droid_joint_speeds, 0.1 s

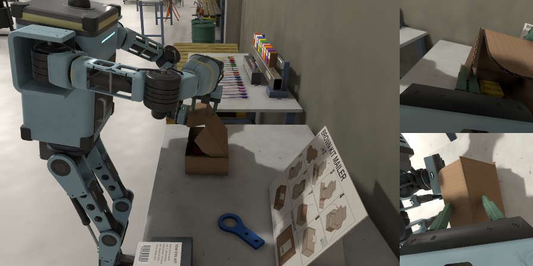R joints 92 19 -90 88 97 -70 -19, 447 18 209, -12 36 -93, 99 -6 -15, 70. L joints 72 30 -118 112 -30 -90 116, 461 117 125, 98 -5 -19, -5 -100 0, 3. Torso joints 506. Base. Camera 444 -1153 725, -1 88 -47, 100 1 1

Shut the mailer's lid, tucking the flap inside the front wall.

[0.02, 0.13, -0.16, 0.35, -0.58, 0.30, 0.23, 0.49, 0.00, 0.00, 0.00, 0.00, 0.00, 0.00, 0.00, 0.96, 0.000, 0.000, 0.000, 0.00]
